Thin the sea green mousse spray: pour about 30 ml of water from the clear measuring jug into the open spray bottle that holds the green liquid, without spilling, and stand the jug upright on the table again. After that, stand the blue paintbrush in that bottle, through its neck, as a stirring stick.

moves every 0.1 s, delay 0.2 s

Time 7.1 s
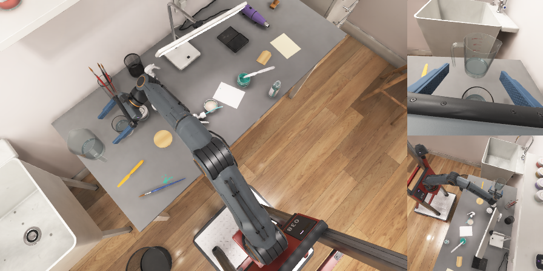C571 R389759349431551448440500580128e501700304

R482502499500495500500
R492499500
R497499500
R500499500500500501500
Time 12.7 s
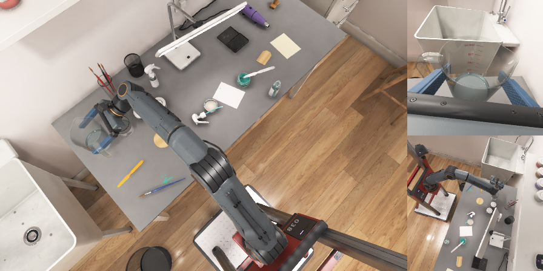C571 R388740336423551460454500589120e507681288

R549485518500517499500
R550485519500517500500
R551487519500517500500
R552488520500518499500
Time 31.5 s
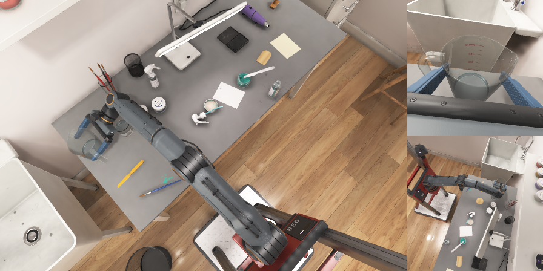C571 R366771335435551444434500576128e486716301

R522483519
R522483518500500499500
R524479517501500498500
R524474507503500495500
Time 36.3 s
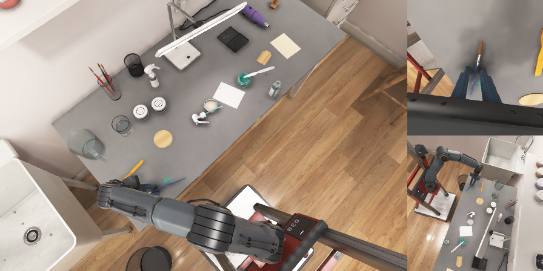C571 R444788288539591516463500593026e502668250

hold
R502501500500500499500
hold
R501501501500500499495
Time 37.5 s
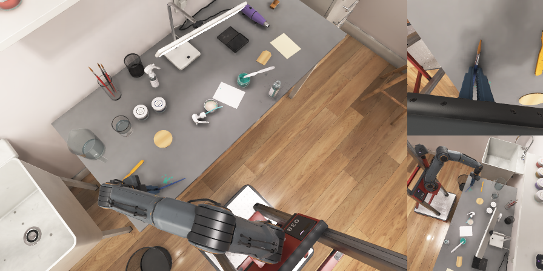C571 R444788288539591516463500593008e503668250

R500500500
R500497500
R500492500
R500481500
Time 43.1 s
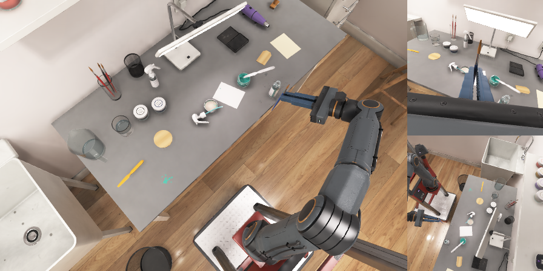C571 R574716366423542547552500585008e569655252

R506501518
R508501527
R511502536
R513502540
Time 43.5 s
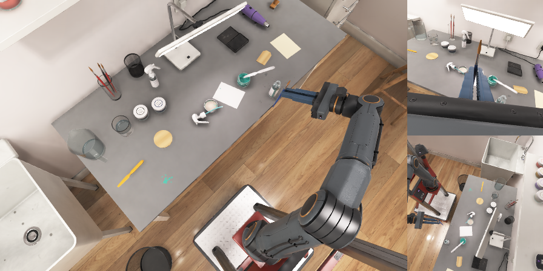C571 R577717374423542547552500585008e572656258

R514502542
R513502542
R513502542
R512503540
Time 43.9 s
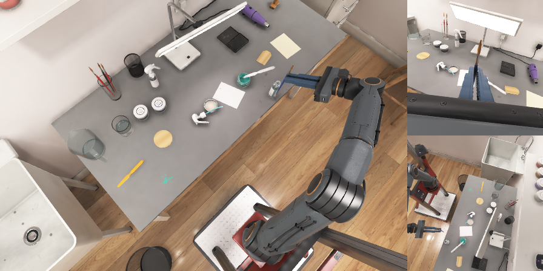C571 R583718393423543547552501585008e580662272

R509506531
R506510521
R504512511
R502513504
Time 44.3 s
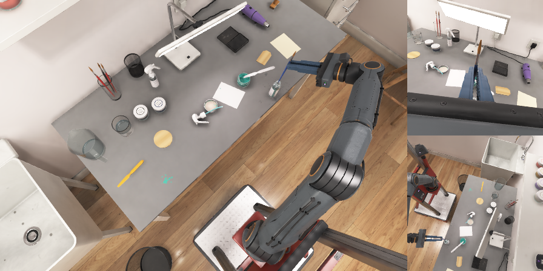C571 R587720405423543547552501585008e586670284

R501513500
R500514499
R500514500
R500515500
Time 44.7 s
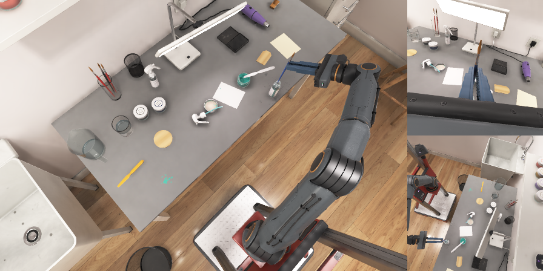C571 R587726405423542547552500585008e587671285

R500520500
R500525500
R500526500
R500526500
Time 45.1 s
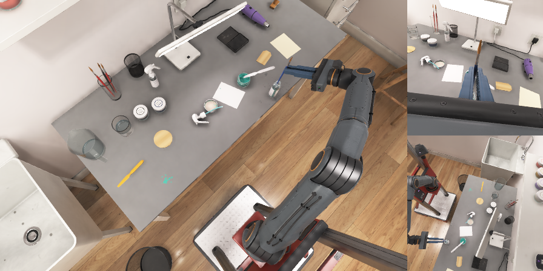C571 R587734406423542547552500585008e588672287

R500526500
R500527500
R500524499
R500520500
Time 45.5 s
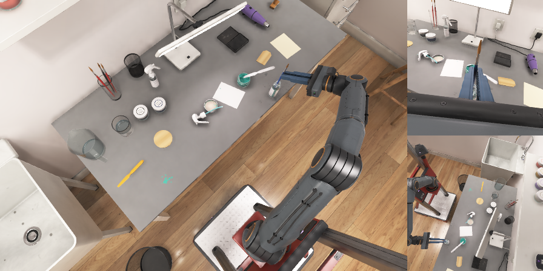C571 R587746406423542547552500585008e590675290

R500515500
R500511500
R500505500
hold
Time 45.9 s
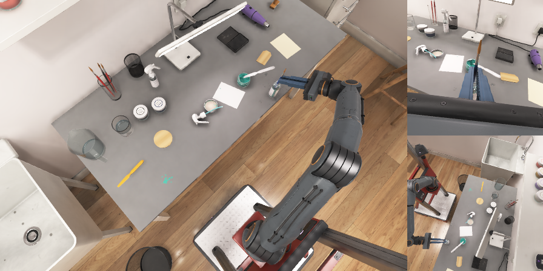C571 R587753406423542547552500585008e591676291

hold
hold
hold
hold
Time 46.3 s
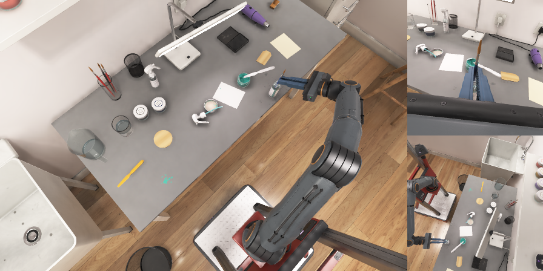C571 R587753406423542547552500585008e591677292

hold
hold
hold
hold
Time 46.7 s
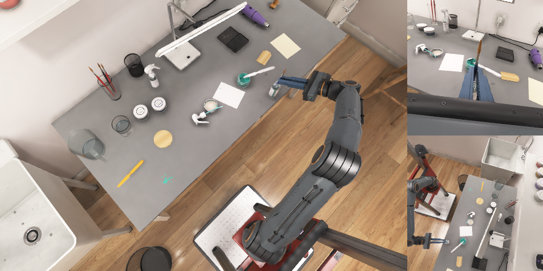C571 R587753406423542547552500585008e591677292

hold
R500500499500500500540
R500500499500500500540
R500500500500500500540
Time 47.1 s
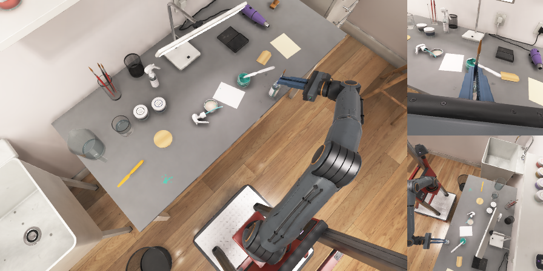C571 R587753406423542547552500585008e591677292

R500500500500500500540
R500500500500500500519
R500499500
R501499499
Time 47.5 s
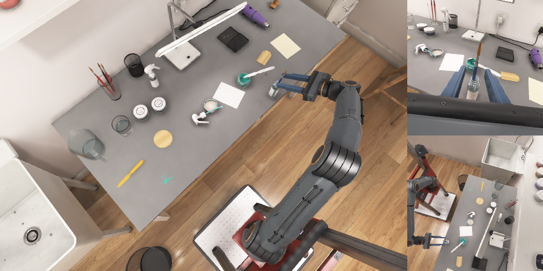C571 R587753405423542547552500585050e591676292

R505497497
R511494494
R517490490
R523486486500500500540
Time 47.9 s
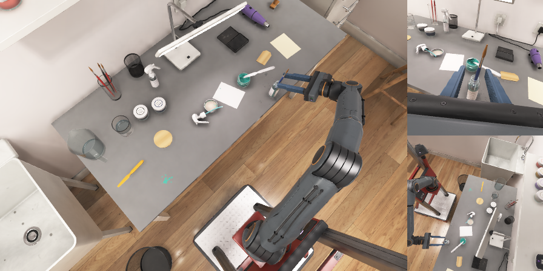C571 R589752404423542548553500585050e592676291

R527482483500500500540
R527479483500499500540
R525476484500500500540
R521477488500500500540
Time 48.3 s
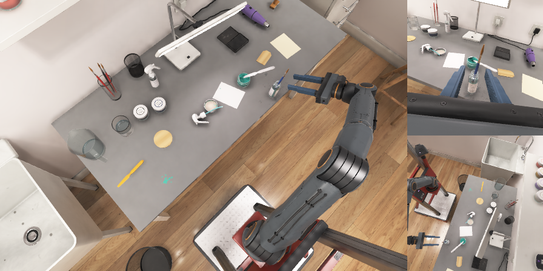C571 R601744397423542547552500585077e595675286

R513483492500500500540
R507493496
hold
hold
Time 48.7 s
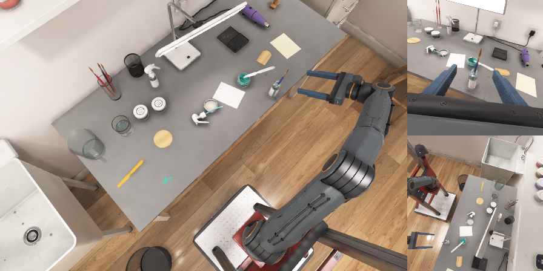C571 R607738394423542548553500585098e596674283

hold
hold
hold
hold
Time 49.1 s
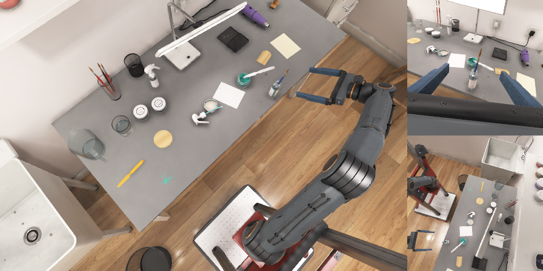C571 R606738394423542547553500585128e596674283

hold
hold
hold
hold
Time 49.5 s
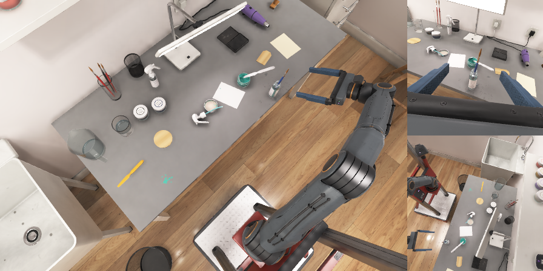C571 R606738394423542547553500585128e596674283

hold
hold
hold
hold
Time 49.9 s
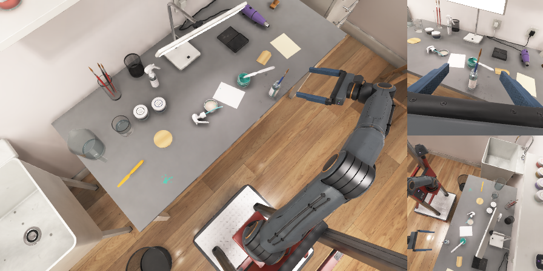C571 R606738394423542547553500585128e596674283

hold
hold
hold
hold
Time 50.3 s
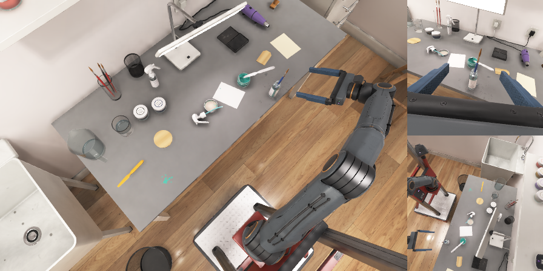C571 R606738394423542547553500585128e596674283

hold
hold
hold
hold
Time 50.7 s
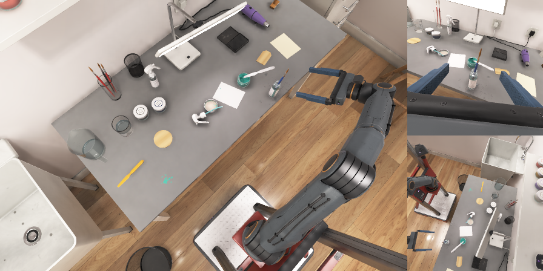C571 R606738394423542547553500585128e596674283

hold
hold
hold
hold
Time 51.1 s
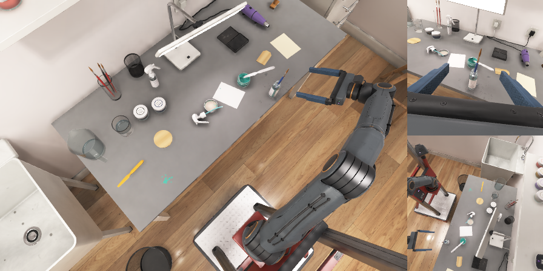C571 R606738394423542547553500585128e596674283

hold
hold
hold
hold
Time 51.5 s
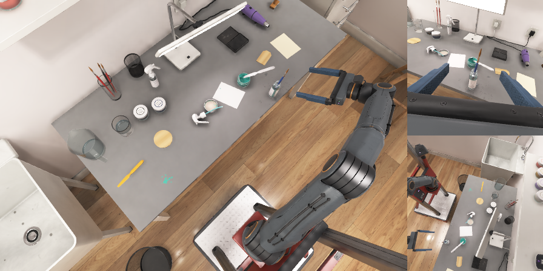C571 R606738394423542547553500585128e596674283

done
